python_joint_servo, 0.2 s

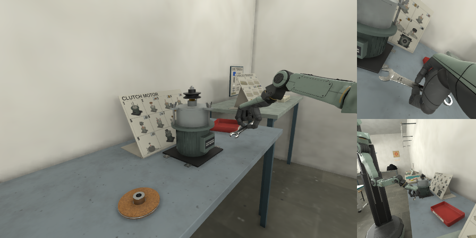R joints -37 10 91 18 -62 -22, 490 406 91, 0 10 -99, 55 83 8, 4, tips 22 37 129, 24 67 131, 8 54 76, -14 52 68. Torso joints 706. Base. Camera -337 367 337, 88 42 -24, 42 -91 -4
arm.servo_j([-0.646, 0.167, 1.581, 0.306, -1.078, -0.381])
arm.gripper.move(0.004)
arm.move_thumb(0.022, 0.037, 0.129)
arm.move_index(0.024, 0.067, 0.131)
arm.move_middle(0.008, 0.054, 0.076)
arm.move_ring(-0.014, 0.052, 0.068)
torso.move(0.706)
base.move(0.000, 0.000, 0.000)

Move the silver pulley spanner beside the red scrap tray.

arm.servo_j([-0.648, 0.165, 1.586, 0.304, -1.080, -0.379])
arm.gripper.move(0.000)
arm.move_thumb(0.023, 0.043, 0.126)
arm.move_index(0.025, 0.064, 0.129)
arm.move_middle(0.008, 0.054, 0.075)
base.move(0.044, 0.000, -0.001)
